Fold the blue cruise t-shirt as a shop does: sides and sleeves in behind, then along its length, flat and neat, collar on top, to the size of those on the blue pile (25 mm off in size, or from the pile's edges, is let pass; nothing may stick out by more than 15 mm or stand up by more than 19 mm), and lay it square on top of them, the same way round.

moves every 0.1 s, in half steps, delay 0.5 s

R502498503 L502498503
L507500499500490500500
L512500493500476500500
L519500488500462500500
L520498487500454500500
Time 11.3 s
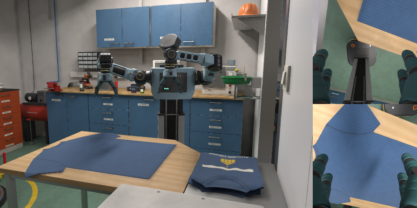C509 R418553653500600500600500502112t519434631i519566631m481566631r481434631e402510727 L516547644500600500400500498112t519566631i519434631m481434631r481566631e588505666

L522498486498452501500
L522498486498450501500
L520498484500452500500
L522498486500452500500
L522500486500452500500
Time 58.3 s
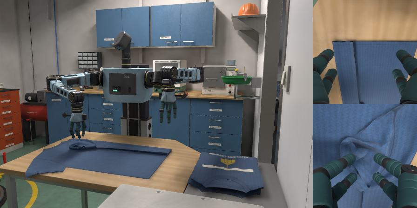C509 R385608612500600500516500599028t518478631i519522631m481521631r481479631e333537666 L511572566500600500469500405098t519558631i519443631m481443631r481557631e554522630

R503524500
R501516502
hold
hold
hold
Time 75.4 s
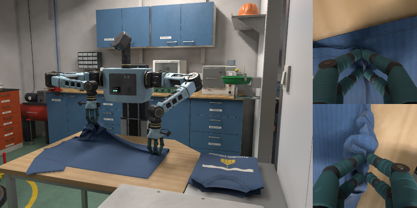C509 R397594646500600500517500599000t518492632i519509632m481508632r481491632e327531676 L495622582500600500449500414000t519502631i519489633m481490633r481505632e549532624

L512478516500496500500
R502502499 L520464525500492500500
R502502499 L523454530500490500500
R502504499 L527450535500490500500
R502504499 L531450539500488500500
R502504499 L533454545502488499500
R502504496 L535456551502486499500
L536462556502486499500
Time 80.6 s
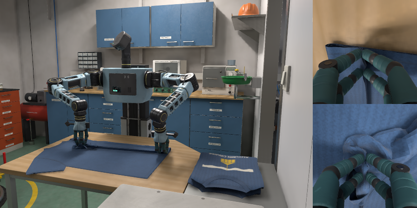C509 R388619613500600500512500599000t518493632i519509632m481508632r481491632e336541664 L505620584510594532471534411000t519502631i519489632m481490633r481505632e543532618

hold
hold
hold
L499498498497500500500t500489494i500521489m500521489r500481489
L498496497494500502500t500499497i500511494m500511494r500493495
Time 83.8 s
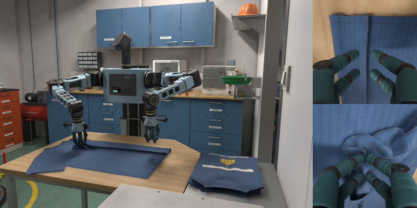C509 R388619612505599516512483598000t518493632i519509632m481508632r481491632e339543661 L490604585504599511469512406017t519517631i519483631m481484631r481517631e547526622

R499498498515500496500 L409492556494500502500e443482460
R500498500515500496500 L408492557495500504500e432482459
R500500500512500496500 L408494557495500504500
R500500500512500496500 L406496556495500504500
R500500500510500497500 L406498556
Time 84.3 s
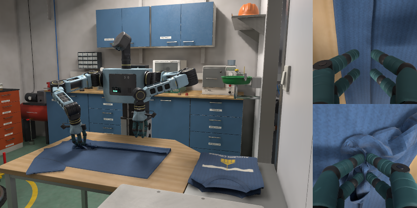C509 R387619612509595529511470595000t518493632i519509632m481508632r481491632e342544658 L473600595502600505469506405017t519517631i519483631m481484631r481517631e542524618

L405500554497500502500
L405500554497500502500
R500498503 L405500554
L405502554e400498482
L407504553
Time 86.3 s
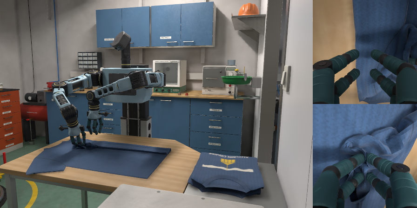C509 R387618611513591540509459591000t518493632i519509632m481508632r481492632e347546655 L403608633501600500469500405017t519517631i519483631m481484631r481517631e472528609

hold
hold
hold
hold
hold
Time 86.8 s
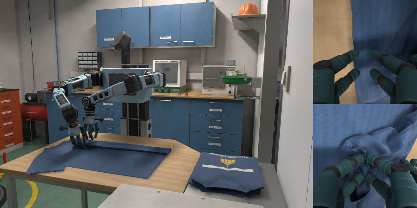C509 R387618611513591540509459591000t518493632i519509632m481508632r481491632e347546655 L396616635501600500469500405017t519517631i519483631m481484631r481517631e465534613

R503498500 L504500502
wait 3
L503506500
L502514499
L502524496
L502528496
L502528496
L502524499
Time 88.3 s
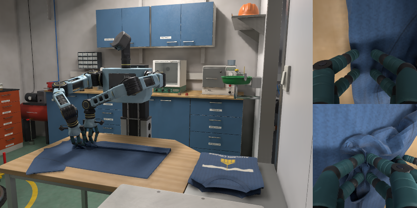C509 R387618611513591540509459591000t518493632i519509632m481508632r481491632e347546655 L396621634500600500469500405017t519517631i519483631m481484631r481517631e464537613

hold
Rt500512495i500483492m500482491r500519491
Rt500510496i500486494m500485493r500516493 Lt499501501
Rt500508496i500488494m500488494r500514494 Li500500499
Rt500507497i500490495m500489495r500512495
R499498498t500506497i500491496m500490496r500511496 Lt500501501
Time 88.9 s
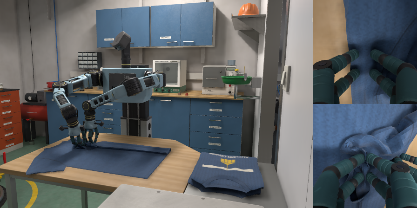C509 R387618611513591540509459591000t518493632i519509632m481508632r481491632e347546654 L396622634500600499469499405016t519516631i519484631m481484631r481516631e464537613

R498498494500498497500i500492497m500491496r500510496 Lr500502501
R496498488500496497500t500505498r500509496
R496498485i500493497m500492496 Li500500501
R498498484499496498500m500492497r500508497 Lt500502501
R498498484499496498500
R496496482499494498500t500504498m500492497 Lm500500499
R495496484r500507497
R496496482499496498500i500493498
R496498482499496498500m500493497 Lr500502501
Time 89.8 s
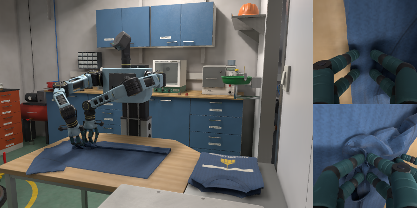C509 R387618610513590541508458591001t518493632i519510632m481509632r481492632e348546654 L396622634500600499469499405016t518516631i519484631m481484631r481516631e464537613

R496498485499496498500i500494498 Lm500500501
hold
Lt500502500r500502501
hold
hold
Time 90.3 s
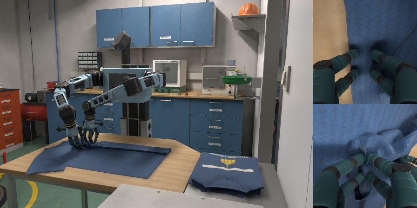C509 R386618606513590541504458591001t518492631i519510632m481509632r481492632e351546652 L396622634500600499469499405016t518516631i519484631m481484630r481516631e464537613

hold
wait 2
R500498497497498500500 Li500500499
R498496491496496498500 Lt501502501
R496496485496492498500
R496496482496490498500
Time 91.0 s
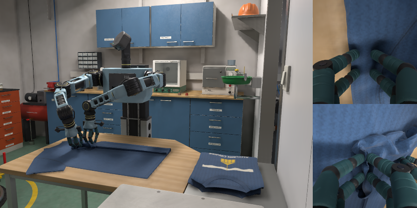C509 R385618604513590540502459591001t518492631i519509632m481509632r481493632e352546651 L396622634500600499469499405016t518516631i519484631m481484631r481516631e464537613

R495496481493490498500 Lt500502501i500500501m500499500
R496496478493488498500
R494496477492488496500
R493498475492488496500 Lr500503501
R493500475492488496500
R493502475493488498500
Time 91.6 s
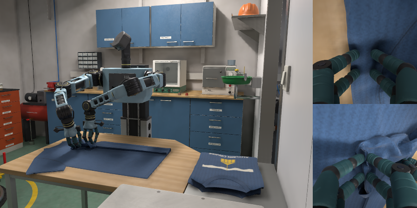C509 R384617602513591539498461592001t518492631i519509632m481509632r481493632e353546650 L396622634500600499469499405016t519516631i519484630m481484631r481516631e464537613

R494504477493488498500
R494504479494488499500
R496504482494490499500 Li500499500
R496504485496492498500
hold
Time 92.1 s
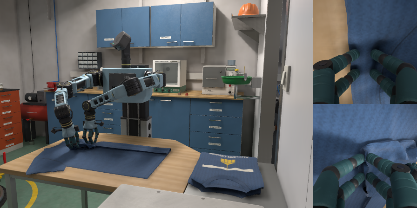C509 R383617597512593535489466593001t518492631i519509632m481509632r481493632e356546649 L396622634500600499469499405016t519516631i519484631m481484631r481516631e464537613

R499502496497496500500
hold
hold
R500498500
Lt499502501
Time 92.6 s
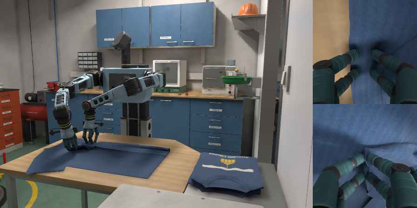C509 R382618592511594533482469593001t518492631i519509632m481509632r481493632e360546647 L396622634500600499469499405016t519516631i519484631m481484631r481516631e464537613

hold
Li500499500
hold
L501506502
R500500500 Lt500501500
R499506498
R498510497 Lt501501500
R496514495
R496512495
R498508497
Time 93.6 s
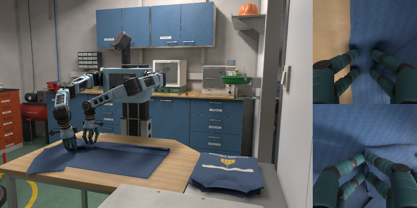C509 R381618592510594532481470593001t518492631i519509632m481509632r481493632e361546646 L396622634500600499469499405017t518517631i519484631m481484631r481516631e464537613

Lm500501500
hold
hold
hold
R499498496t500503499i500495498m500494498r500504498 Lm500499500
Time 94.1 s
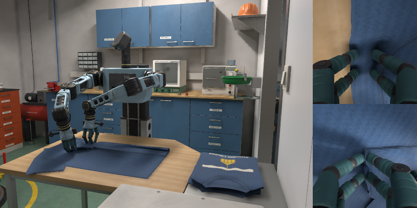C509 R381620591510594532481470593001t518492631i519509632m481509632r481493632e363547646 L396622634500600499469499405017t519517631i519484631m481484631r481516631e464537613

R497498492496500501500t500498500i500500499m500500499r500499499 Lt500500501i500500501
R497496490494500502500t500493500i500505499m500505499r500493499 Li500500501r500502501
R497494490491500502500t500491500i500507499m500507499r500490500 Li500499500
R497494490491500502500m500506499r500491500 Li500500499
R497492490491500502500r500495500
R497490490492502503500
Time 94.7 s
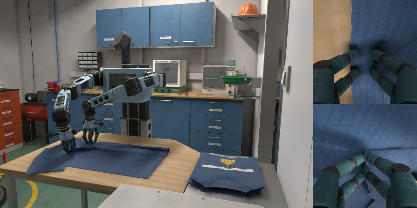C509 R380621590510594532481470593001t518492631i519510632m481509632r481493632e364548646 L396622634500600499469499405017t519517631i519484631m481484631r481516631e464537613

R497490490494502502500
hold
Lt500501500
R501496502
hold
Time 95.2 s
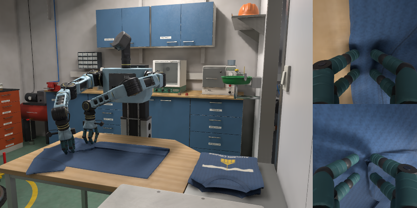C509 R379620587509596527481475595017t518483632i519516631m481517631r481483631e363547646 L396622634500600499469499405016t519516631i519484631m481484631r481516631e464537613

R501498502
hold
hold
hold
R500488503497500502500t500489500i500512500m500511500r500489500 L502484503t500514500i500488500m500486500r500517501
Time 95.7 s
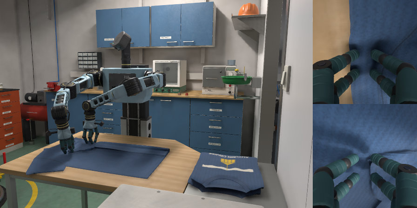C509 R379619586508596525482477596018t518483632i519517631m481517631r481483631e363546646 L396622634500600499469499405016t519516631i519484631m481484631r481516631e464537613

R500474503492504503500t500477500i500523500m500523500r500477500 L502464503t500530499i500476500m500471499r500533499
R497462502491506505500t500467499i500533500m500533500r500467500 L506440498t500545496i500466501m500459498r500548496
R497454505489508506500t500470499i500531500m500531500r500469500 L513428494t500532498i500468500m500468499r500535497
R493448508489508506500r500479499 L529424485t500514500m500483500r500515499
R490446510489510506500i500511499m500511499 L543426474t500500502r500501501
R483444514489512506500 L559430461
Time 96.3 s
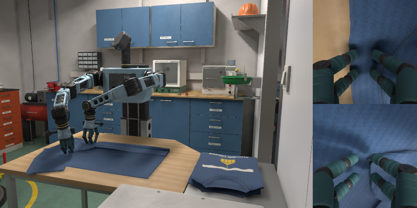C509 R379619586508597525482477596022t518480632i519519631m481519631r481481631e362546646 L396622634500600499469499405021t519519631i519482631m481481631r481518631e464537613

R477442516491514505500 L570436453i500499500e576454473
R469442522491514505500 L579442445
R464442526492516503500 L585446440r500499500
R461444531492516503500 L593450437
R456444532494516502500 L598452433
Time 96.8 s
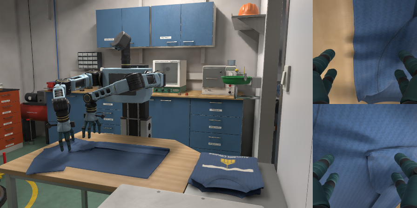C509 R377610586505598517488484598096t518443631i519556632m481555632r481445631e353540649 L400609632500600499469499405099t519559630i519444631m481443631r481560630e469529610

R453446534495516504500 L602454430
R452448536495518504500 L605456430
R450450537495518504500 L608458428
R448450538497518502500 L610462426
R448452538497516502500 L612464425
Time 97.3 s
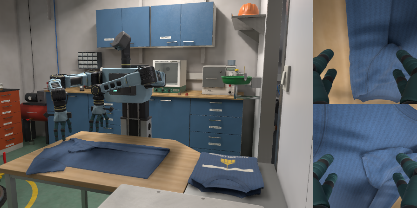C509 R371598590503599509498491600098t518443631i519557631m481557631r481443631e342533656 L415597621499600499469499405098t519558631i519443631m481442631r481557631e487521605

R450454537497516502500e471478543 L613466424
R452456536497516502500e473478544 L613466424
R453456534497514502500 L616468424
R453460534498514501500 L616470427e579504539
R458462533498514501500 L614472428e569502540
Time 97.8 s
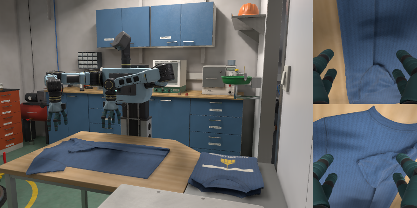C509 R361588597502600505511495599099t518443631i519557631m481557631r481443631e333529666 L435588606499600500469499405098t519557631i519443631m481442631r481557631e511518605

R459466532498512501500 L612474429
R464468528498512501500 L610476429
R466472524498510501500 L608478430
R472476522498508501500 L605480433
R481484515498506501500 L601482438
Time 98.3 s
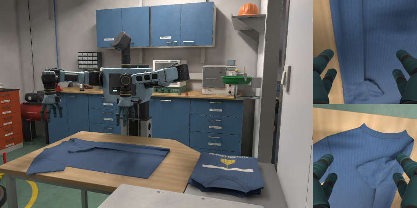C509 R351579604501600502522498598099t518443631i519557631m481557631r481443631e327525676 L458581590499600500469499405098t519557631i519443631m481442631r481557631e532518612

L598484441
L592484443
L588486446
L581486451
L577488455e502494503
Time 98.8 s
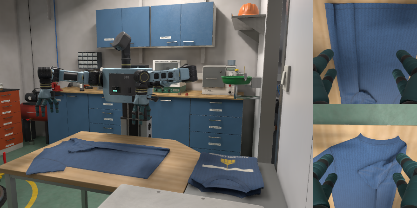C509 R343573609500600500529500596099t518443631i519557631m481557631r481443631e324523684 L479576575499600500469500405098t519557631i519443631m481442631r481557631e543520619

R500498503 L568488460
L558490464
L541494478
hold
hold
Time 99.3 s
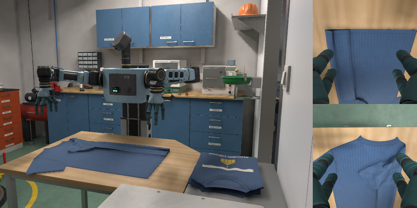C509 R342572610500600500531500595099t518443631i519557631m481557631r481443631e323523685 L498573563499600500469500405098t519557631i519443631m481442631r481557631e547522623

hold
hold
L498498501500500500500
hold
B503499503
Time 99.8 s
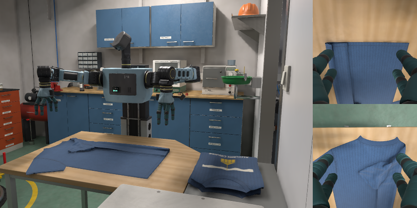C509 R342571610500600500531500595099t518443631i519557631m481557631r481443631e323523685 L508571556500600500469500405098t519557631i519443631m481442631r481557631e547521623

B513498513
B526496526
B537494537
B544493544
B546494545
B541494541
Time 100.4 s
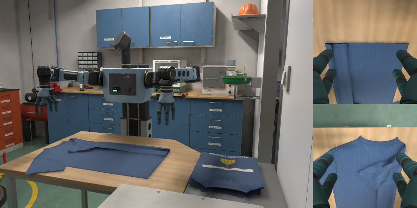C509 R342571610500600500531500595099t518443631i519557631m481557631r481443631e323523684 L509571556500600500469500405098t519557631i519443631m481442631r481557631e547521623

R505496509500500500500 B531495532
R503494513 B518497519
hold
hold
hold
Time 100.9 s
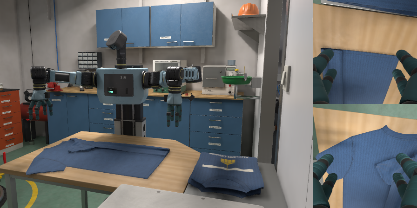C509 R347572580500600500518500598099t518443631i519557631m481557631r481443631e320523652 L519572547500600500482500402098t519557631i519443631m481442631r481557631e549521619

hold
hold
L499502498
hold
hold
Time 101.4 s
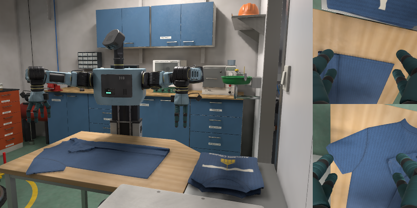C509 R351571567500600500512500599099t518443631i519557631m481557631r481443631e319523637 L525571545500600500488500401098t519557631i519443631m481442631r481557631e551521618

hold
hold
R500500500
hold
hold
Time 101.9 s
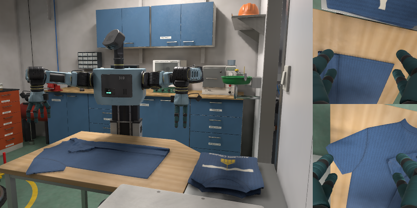C509 R351572567500600500512500599099t518443631i519557631m481557631r481443631e319523636 L525572545500600500488500401098t519557631i519443631m481442631r481557631e550521618

R499504498500506500500t500512500i500488500m500488500r500512500 L492504499t500489500i500512500m500511500r500488500
R499510493500514500500 L484510492500502500500
R499516486500522500500t500512500i500489500m500488500r500512500 L473516485500504500500t500489500i500511500m500511500r500488500
R501520482500526500500t500512500i500489500m500489500r500512500 L468520482500504500500t500489500i500511500m500511500r500489500
R501524479500530500500t500512500i500489500m500488500r500512500 L463522478500504500500t500489500i500511500m500511500r500488500
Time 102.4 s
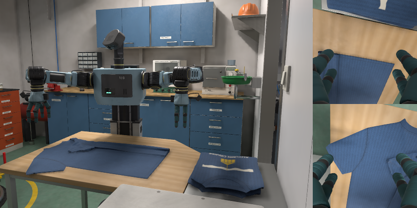C509 R351572567500600500512500599099t518443631i519557631m481557631r481443631e319523636 L525572545500600500488500401098t519557631i519443631m481442631r481557631e550521618

R500526477500532500500t500512500i500489500m500488500r500512500 L460524478500506500500t500489500i500511500m500511500r500488500
R501528476498534501500t500512500i500488500m500488500r500512500 L456526476t500489500i500511500m500511500r500488500
R500528474498536501500t500505500i500488500m500489500r500511500 L455528475498506501500t500489500i500512500m500512500r500489500
R501530472498540501500t500505500i500495500m500495500r500505500 L452530471498506501500t500495500i500505500m500506500r500495500
R501532472499542498500i500495500m500496500r500504500 L452532471497506500500t500496500i500506500m500506500r500496500
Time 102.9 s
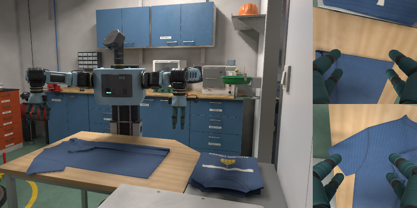C509 R351574565500600501522499598071t518458631i519544631m481544631r481457631e320524635 L522574543500600500486500401072t519544631i519456631m481455631r481544631e548521615

R502532470499542498500t500505499i500494499m500494499r500506499 L449532471499508498500t500496499i500505499m500504499r500496499
R501534469497542500500t500501500i500498500m500499500r500501500 L449532471t500492498i500511497m500511497r500489497
R501532469498542501500i500499500m500499500r500501500 L448532470498508501500t500500499i500501500m500502500r500499500
R501534469498542501500r500499500 L448532470498506501500t500502500
R502532470500542500500 L448534470498508501500i500496501m500497501
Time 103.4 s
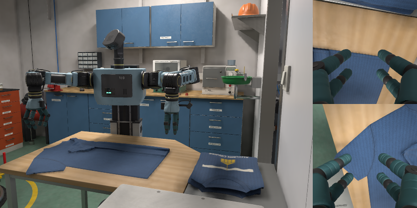C509 R351580559500600501545500589041t518472631i519528631m481528631r481473631e323525630 L513579537500600500482500402040t519527632i519471632m481471632r481528631e542521608

R502532470498542501500 L449532471
R502532470498542501500 L449532471498506501500
R501530472498540501500 L452530474498506501500
R502528473497538500500 L453528473497506500500
R501526476499536498500 L456526476499506498500
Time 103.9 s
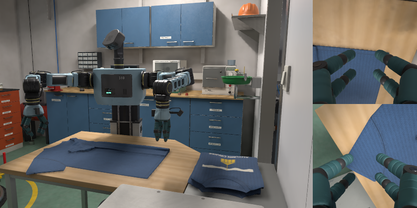C509 R351587552500600501570500572035t518474631i519525631m481525631r481475631e327528625 L502586531500600500477500403031t519524630i519477631m481476631r481523631e534524601

R500526477500532500500 L460524478499506498500
R501522479500530500500 L464524480500506500500
R501520482498526501500 L468520482
R502516486498524501500 L473518485498504501500
R501510492 L481510492
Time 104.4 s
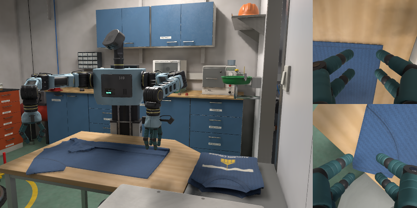C509 R352593546500600500587500549035t518474631i519525631m481525631r481475631e332531620 L492593525500600500473500404034t519525631i519475631m481475631r481525631e523527594

hold
hold
R502500503
hold
hold
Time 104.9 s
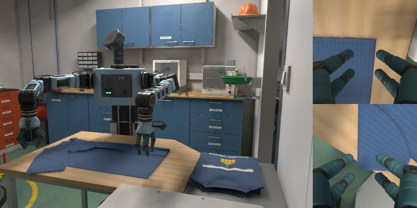C509 R352598541500600500596500529035t518474631i519525631m481525631r481475631e337533616 L485598520500600501470501405034t519525631i519475631m481475631r481525631e513531591

hold
hold
hold
L499498506
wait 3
R501512502t500501500i500498500m500499500r500501500 L500512503i500501500m500501500r500499500
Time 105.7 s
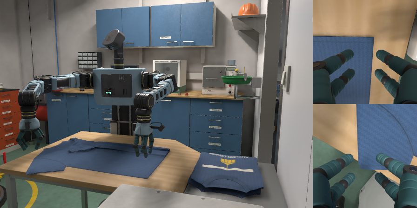C509 R352599540500600500597500526035t518474631i519525631m481525631r481475631e338534615 L483599519500600500469500405034t519525631i519475631m481475631r481525631e512531590

R502526499t500505499i500493499m500493499r500507499 L500528503t500497500i500506499m500506499r500494499
R502544496500502500500t500501500i500499500m500499500r500501500 L500544503t500498501i500502500m500502500r500498500
R501554494t500506499i500492498m500492498r500508498 L498554501t500496499i500507498m500507498r500493498
R502560496t500500501i500501500m500501500r500499500 L497562502t500500501i500499500m500499500r500501500
R502564496t500499500 L497564502t500501500
R502564496498502501500 L495564504m500497501
R503562495r500498501 L497562502
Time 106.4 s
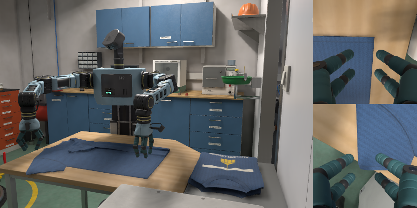C509 R352601540500600500596500526031t518476631i519523631m481524631r481476631e338535615 L483600519500600500469500405032t519524631i519476631m481476631r481524631e512532590

R502556496 L498556501
R503546498 L498548501
R503532500 L498534504
R501520502 L498520504
R500510503 L499510506
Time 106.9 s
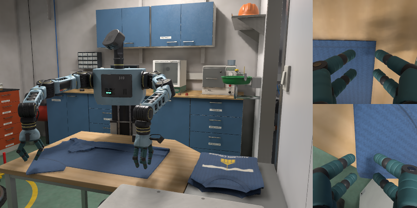C509 R352613538500600501597500525029t518477631i519522631m481522631r481478630e343541613 L483613519500600500469500405030t519523631i519477631m481478631r481522631e508539590

R501506504 L501504504
hold
Ri500501500 Li500500501
R500502503m500501501
hold
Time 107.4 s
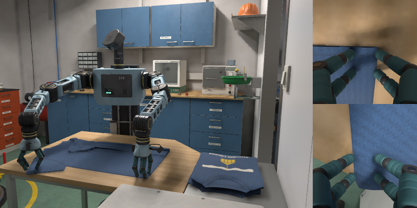C509 R352622537500600500597500525030t518477631i519522631m481522631r481477631e348545611 L482622519499600500469500405030t519524631i519477631m481477631r481523631e503544590

Ri500502501m500502501 Li500499501
R500502503500500500500
hold
R502502503t500504500i500496500m500495500r500505500 L501502504t500495500i500505500m500504500r500496500
R504502505i500495500 L502502506
R507502505t500504500m500495500r500505500 L502502509t500495500i500505500m500505500r500496500
